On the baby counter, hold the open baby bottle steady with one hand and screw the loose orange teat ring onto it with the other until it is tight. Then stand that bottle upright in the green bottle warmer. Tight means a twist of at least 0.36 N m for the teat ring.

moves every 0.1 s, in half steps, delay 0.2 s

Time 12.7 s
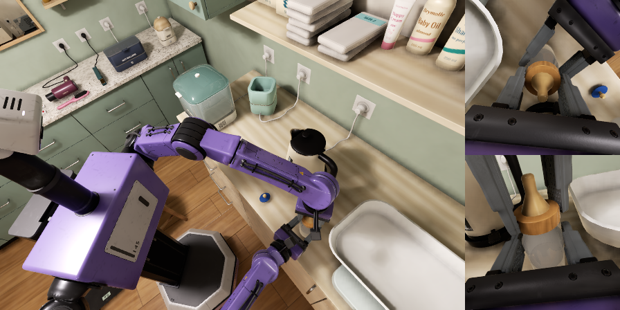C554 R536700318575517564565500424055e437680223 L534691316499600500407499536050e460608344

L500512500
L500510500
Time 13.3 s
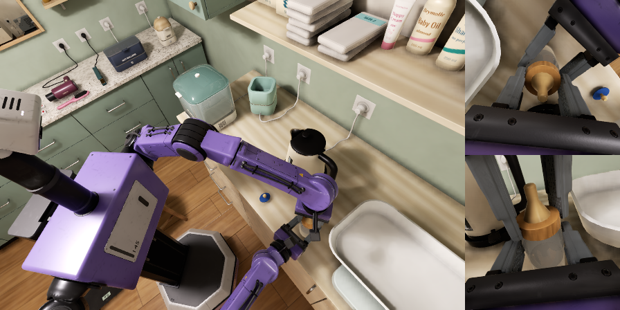C554 R536700318575517564565500424055e437680223 L534693316500600500407500536050e461609344

hold
hold
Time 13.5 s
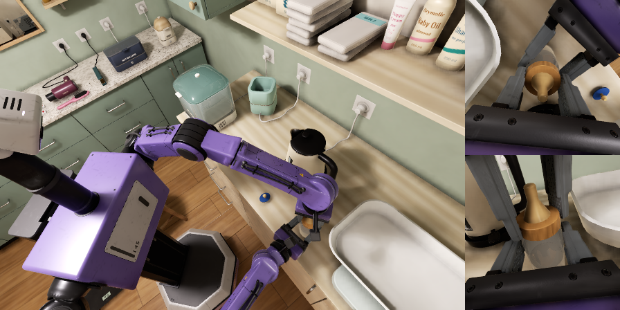C554 R536700318575518564565500424055e437680223 L534693316499600500407499536050e460609344

hold
L500500500500546500500
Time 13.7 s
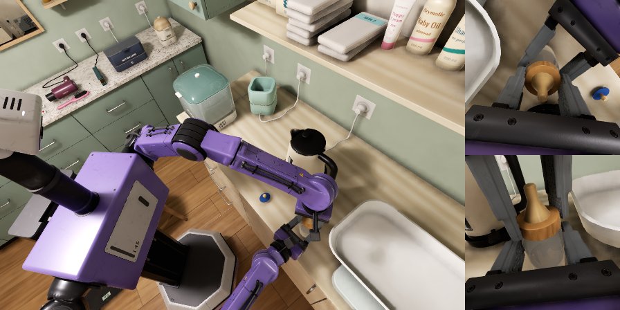C554 R536700318575517564565500424055e437680223 L534693316500600500407500536050e460609344

L500502500500590500500
L500502500500626500500
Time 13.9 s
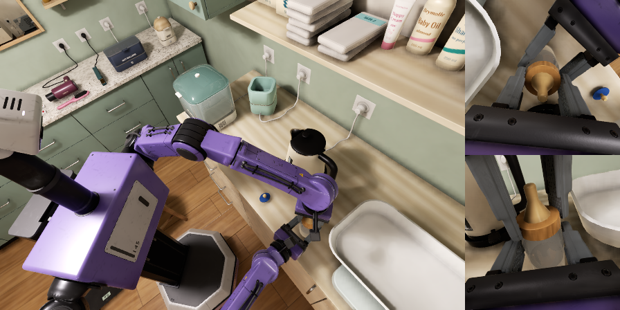C554 R536700318575517564565500424055e437680223 L534693316500600500407500537050e460609344

L500502500500634500500
L500502500500636500500
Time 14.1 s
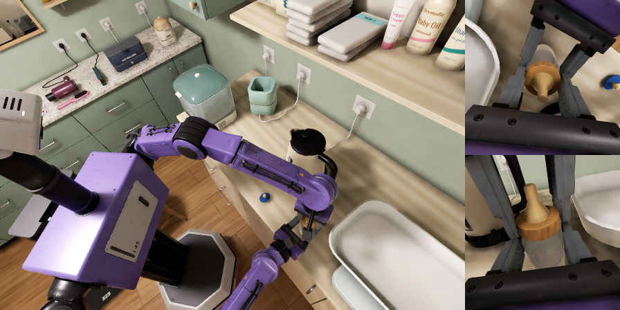C554 R536700318575517564565500424055e437680223 L534693316500600500423500563050e461609345

L500502500500636500500
L500502500499636502500
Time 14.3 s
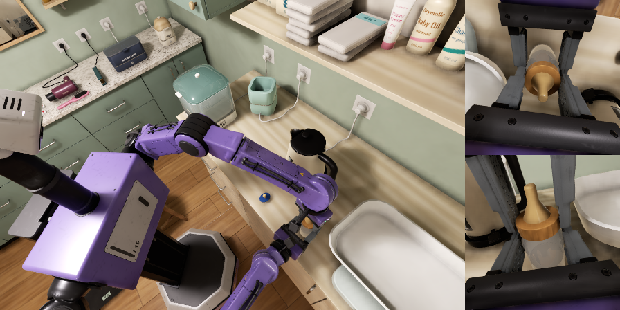C554 R536700318575517564565500424055e437680223 L534693316500600500454500589050e462609347

L500502500499636502500
L500502500500636500500
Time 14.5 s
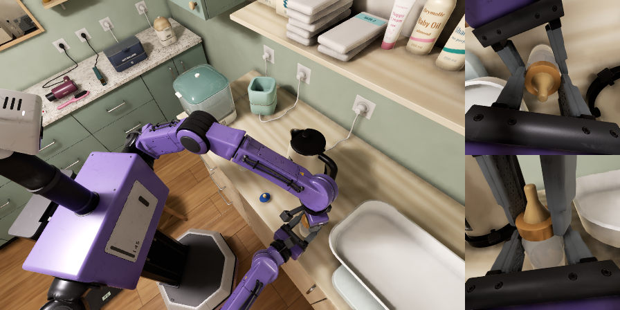C554 R536700318575517564565500424055e437680223 L534693316500600500492500600050e463609349

L499502502500636500500
L499502502500636500500
